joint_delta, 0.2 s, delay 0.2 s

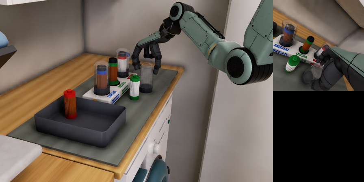R joints 23 12 99 16 -78 -26, 620 -145 109, 0 0 -100, 100 8 0, 66, tips 20 13 148, 31 98 150, 8 99 150, -13 49 79. Torso joints 825. Camera -35 692 474, 59 -70 -41, -75 -66 4

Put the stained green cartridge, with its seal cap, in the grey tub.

R498522550499430518501t500499500i500500500m500500500r500500500
